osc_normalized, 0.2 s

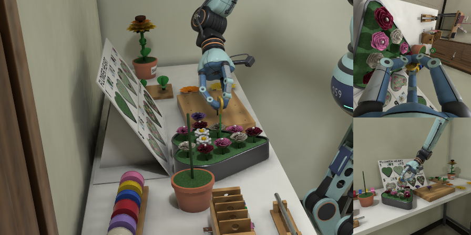R 528 162 937, 21 74 -64, 64 39 66, 1, tips 0 -8 144, 6 0 145, -9 6 147. Base. Camera 1031 1393 1442, -28 -89 -37, -94 33 -8

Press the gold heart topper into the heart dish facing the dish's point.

[-0.001, 0.000, -0.029, 0.000, 0.000, 0.000, 0.61, 0.000, 0.000, 0.000, 0.000, 0.000, 0.000, 0.000, 0.000, 0.000, 0.000, 0.000, 0.000]
